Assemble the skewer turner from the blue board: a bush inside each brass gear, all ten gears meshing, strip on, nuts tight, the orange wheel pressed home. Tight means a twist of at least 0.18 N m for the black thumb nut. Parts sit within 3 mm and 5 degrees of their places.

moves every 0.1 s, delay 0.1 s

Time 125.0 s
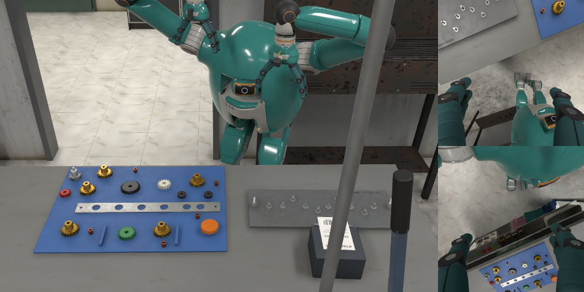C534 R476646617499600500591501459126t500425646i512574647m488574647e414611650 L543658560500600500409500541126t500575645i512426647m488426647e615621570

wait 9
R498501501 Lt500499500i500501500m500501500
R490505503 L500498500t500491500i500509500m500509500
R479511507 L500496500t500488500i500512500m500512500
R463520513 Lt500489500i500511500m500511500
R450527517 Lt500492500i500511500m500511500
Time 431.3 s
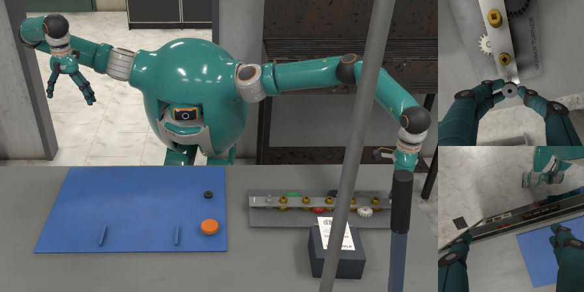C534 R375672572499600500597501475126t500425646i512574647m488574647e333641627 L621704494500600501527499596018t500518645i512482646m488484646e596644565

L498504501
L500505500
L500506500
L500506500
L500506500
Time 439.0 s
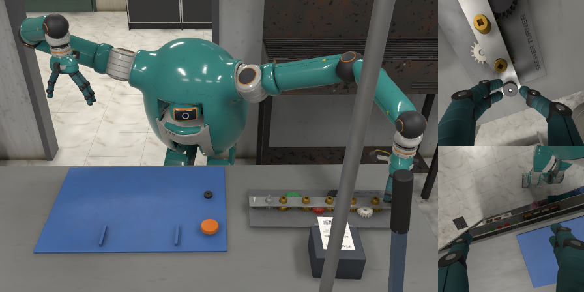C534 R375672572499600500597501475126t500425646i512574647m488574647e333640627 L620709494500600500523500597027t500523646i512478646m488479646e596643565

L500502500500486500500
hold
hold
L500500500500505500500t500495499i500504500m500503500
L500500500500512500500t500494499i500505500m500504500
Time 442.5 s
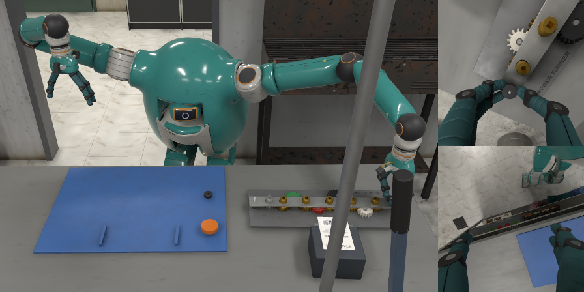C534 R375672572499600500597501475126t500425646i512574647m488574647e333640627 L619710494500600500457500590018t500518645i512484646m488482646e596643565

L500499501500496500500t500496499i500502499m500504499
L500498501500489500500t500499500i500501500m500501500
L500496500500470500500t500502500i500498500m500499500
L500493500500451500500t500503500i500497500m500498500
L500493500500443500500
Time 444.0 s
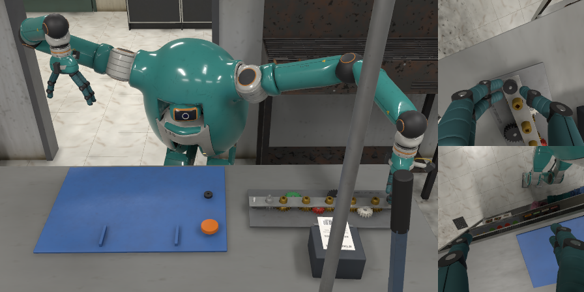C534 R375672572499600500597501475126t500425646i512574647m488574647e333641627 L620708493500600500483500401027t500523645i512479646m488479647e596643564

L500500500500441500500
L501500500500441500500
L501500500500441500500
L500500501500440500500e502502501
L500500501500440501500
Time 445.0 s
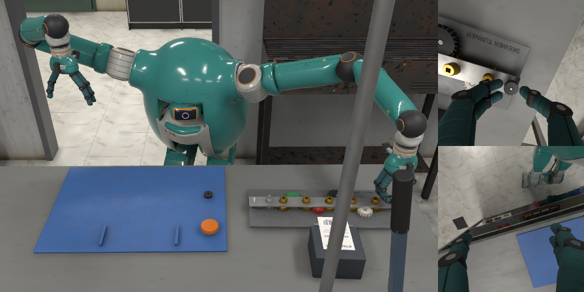C534 R375672572499600500597501475126t500425646i512574647m488574647e333640627 L620708494500600500589500546027t500523645i512479646m488479647e596643565

L500502501500441500500
L500505501500441500500
L499507500499445500500
L499505500499465500500
L500502500500487500500
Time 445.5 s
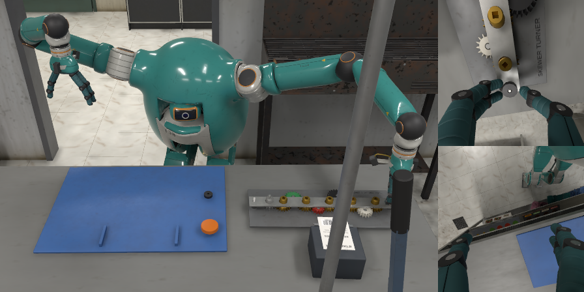C534 R375672572499600500597501475126t500425646i512574647m488574647e333640627 L619710494500600500506500600027t500523645i512479646m488479647e596642565

L500500500
hold
Lt500496500i500503500m500504500
L500500500500504500500t500495500i500504500m500505500
L500500500500511500500m500505500
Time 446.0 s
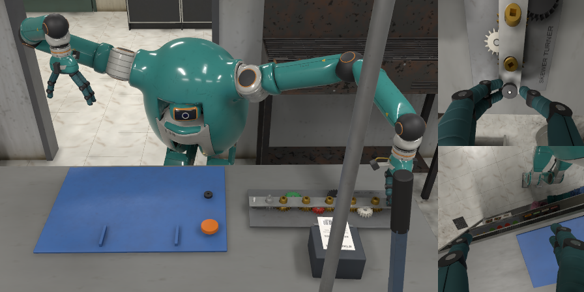C534 R375672572499600500597501475126t500425646i512574647m488574647e333640627 L619710494500600500504500600022t500520645i512481646m488481647e596642565

L501500500500530500500t500495500i500504500m500500499
L501500500500549500500t500501500i500504501m500499500
L500500500500557500500t500501500
L500500499500559500500t500497498i500501499m500504499e501504500
L501500499500560500500t500491497i500503498m500507498
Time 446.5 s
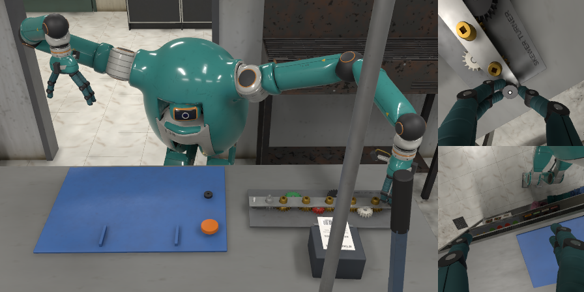C534 R375672572499600500597501475126t500425646i512574647m488574647e333640627 L620710494500600500577500564020t500520646i512483647m488481647e596643565

L500500499500559500500t500489496i500505497m500508497
L500500499500558500500t500490497m500506498
L499500499500558500500
L499500499500559500500
L499500499500560500500
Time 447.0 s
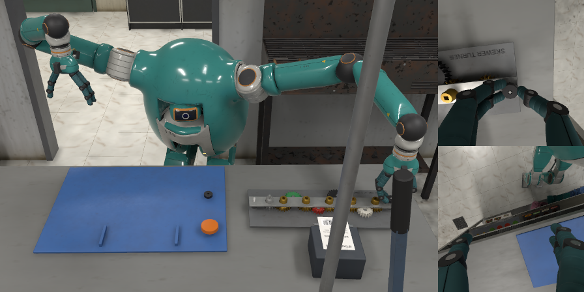C534 R375672572499600500597501475126t500425646i512574647m488574647e333641627 L620710493500600500592500461017t500518645i512484646m488483646e596643564

L498500499500560500500
L498500500500560500500
L498500500500559500500
L498500500500559499500
L498500501500560499500
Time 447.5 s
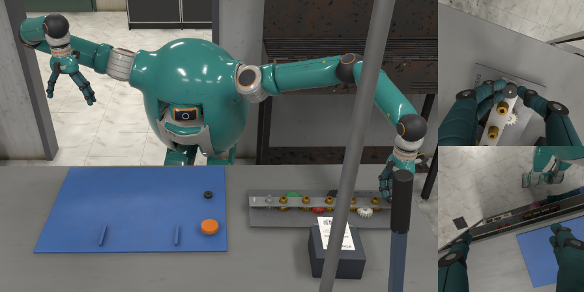C534 R375672572499600500597501475126t500425646i512574647m488574647e333641627 L620710493500600500506500400017t500518645i512484646m488483646e596643564

L498500501501559500500
L498500501501560500500
L498500501500560500500
L498500502500560500500
L499500502500559500500e502502503
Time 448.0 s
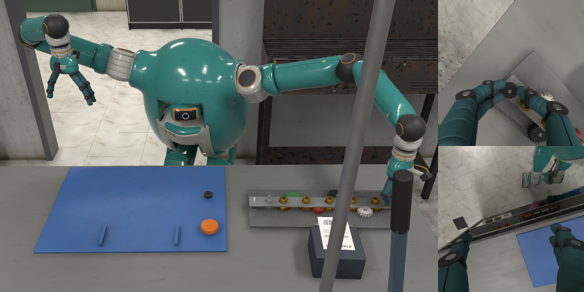C534 R375672572499600500597501475126t500425646i512574647m488574647e333641627 L619710493500600499413500450017t500517645i512484646m488483646e596643564

L499500502501559500500
L500500502501560500500
L500500502500559500500
L500500502500559500500
L501500501500559500500
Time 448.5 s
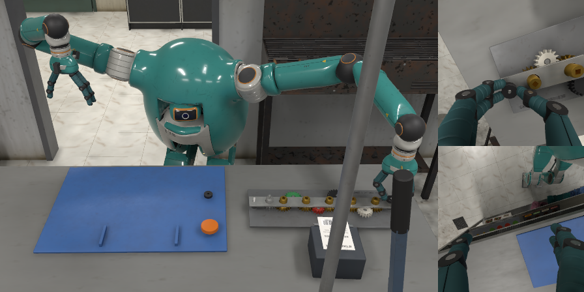C534 R375672572499600500597501475126t500425646i512574647m488574647e333641627 L619710494500600500417500555017t500517645i512483646m488482646e596644565

L501500501500555500500
L501500501500535499500
hold
L500500500500502500500
hold
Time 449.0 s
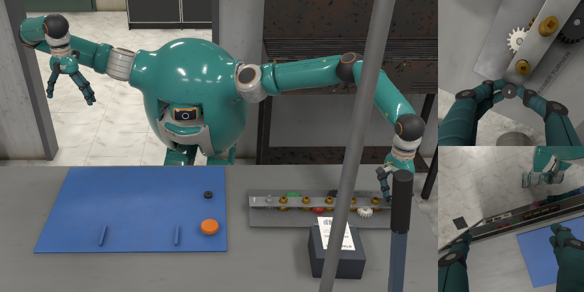C534 R375672572499600500597501475126t500425646i512574647m488574647e333641627 L619710494500600500456500590017t500517645i512483646m488482646e596643565

hold
L500499500500496500500t500495498i500504499m500506499
L500498500500489500500t500498500i500501500m500502500
L500496500500470500500t500501500i500499500m500499500
L500493500500451500500t500502500i500498500m500498500
L500493500500442500500t500503499i500497499m500497499
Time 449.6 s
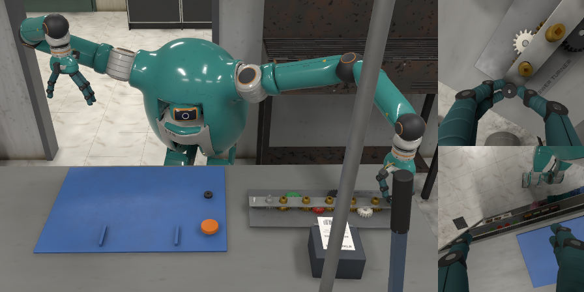C534 R375672572499600500597501475126t500425646i512574647m488574647e333641627 L619709494500600500430500571019t500518646i512482646m488481647e596643565

L500496500500442500500
L500499499500442500500t500503500i500498500m500499500
L500500499500441500500
L500500499500441500500e501503500
L500500499499441500500
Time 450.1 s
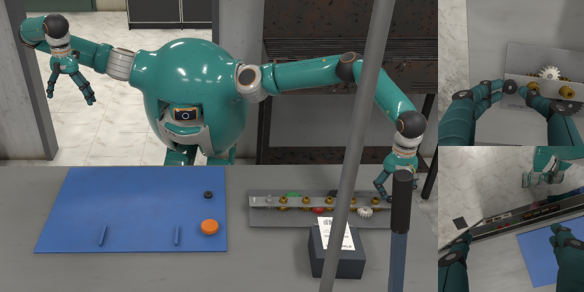C534 R375672572499600500597501475126t500425646i512574647m488574647e333640627 L619708494500600500404500471025t500522645i512480646m488479646e596643565

L500500499499440500500i500499500
L501500501500440500500t500501500
L500499499500440500500
L501500499500441500500
L501501500500441500500
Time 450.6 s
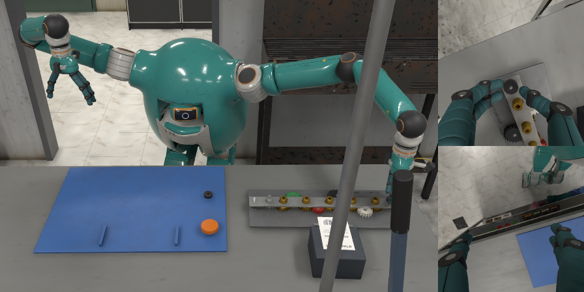C534 R375672572499600500597501475126t500425646i512574647m488574647e333640627 L619708493500600500483500401026t500523645i512479646m488479647e596643564

L500500500500440500500
L500500500500441500500
L500500501500442500500
L500500501499440500500
L501500501499440500500
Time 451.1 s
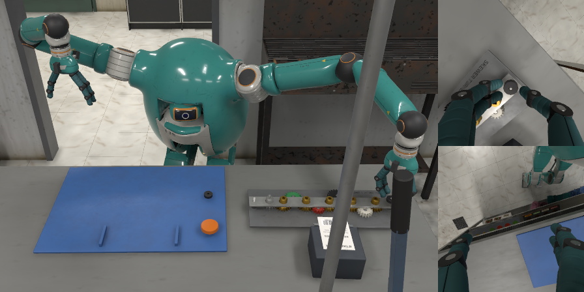C534 R375672572499600500597501475126t500425646i512574647m488574647e333640627 L620708493500600500580500440027t500523645i512479646m488479647e596643565

L501500500500441501500e501503501
L500500500500441501500
L499500500500441500500
L500500501500441500500
L500501501500441500500
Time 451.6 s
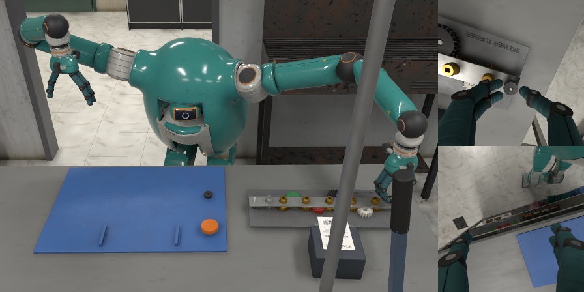C534 R375672572499600500597501475126t500425646i512574647m488574647e333640627 L620708494500600500589500545027t500523645i512479646m488479647e596643565

L500503501500441500500
L499505500500441500500
L499506500500445500500
L499505500500465500500
L500502500500487500500
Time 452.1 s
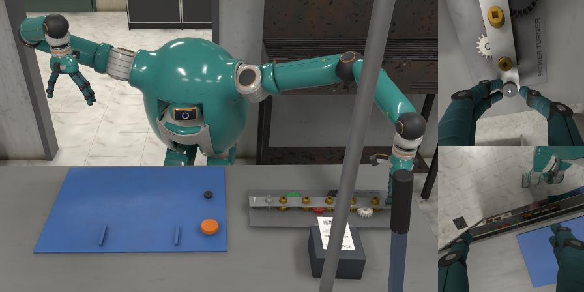C534 R375672572499600500597501475126t500425646i512574647m488574647e333640627 L620710494500600500507500600027t500523645i512479646m488479647e596643565

hold
hold
L500500500500505500500t500496500i500503500m500504500
L500500500500512500500i500504500m500505500
L500500500500530500500t500496500m500505500
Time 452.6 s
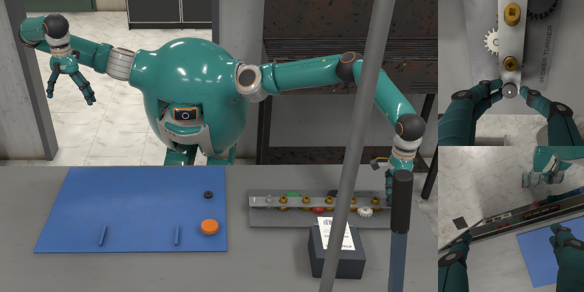C534 R375672572499600500597501475126t500425646i512574647m488574647e333640627 L620710494500600500506500600024t500521645i512480646m488480647e596643565

L501500500500548500500t500496500i500504500m500501500
L500500500500557500500t500496501i500504501m500499500
L500500500500559500500t500501500i500501501
L500500499500559500500t500497499i500501500m500504499
L500501499500560500500t500494497i500503498m500508498
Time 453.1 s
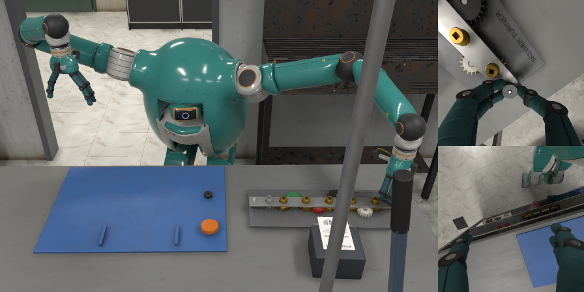C534 R375672572499600500597501475126t500425646i512574647m488574647e333640627 L620710494500600500583500555020t500519646i512483647m488481647e596642565

L500500499500560500500t500490496i500505497m500509497e502505500
L500500499500559500500m500507498
L499500498500559500500t500490497
L499500499500559500500i500504499m500507498
L498500499500560500500
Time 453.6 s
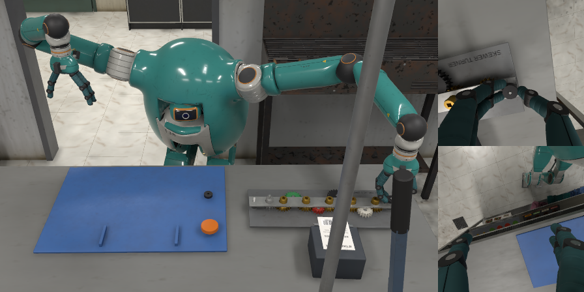C534 R375672572499600500597501475126t500425646i512574647m488574647e333640627 L620710494500600500587500450018t500518645i512484646m488483647e596644564

L498500499500560499500
L498500499500559499500
L497500500500559500500
L497500500501559500500
L497500501501560500500
